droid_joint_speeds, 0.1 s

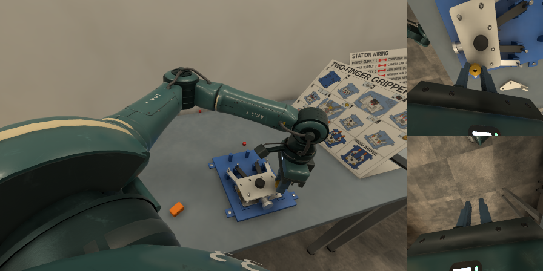R joints 92 84 -80 127 -83 100 -108, 329 -350 170, 0 0 -100, 48 88 -1, 18. L joints 86 34 -94 104 -94 85 -167, 437 109 68, 0 0 -100, 84 54 0, 25. Torso joints 345. Base. Head 46 40. Camera 88 61 483, 53 55 -64, 72 -69 0

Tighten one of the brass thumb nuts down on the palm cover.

[0.00, 0.00, 0.00, 0.00, 0.00, 0.00, 0.00, 0.84, 0.00, 0.00, 0.00, 0.00, 0.00, 0.00, 0.00, 0.83, 0.000, 0.000, 0.000, 0.00, 0.00, 0.00]
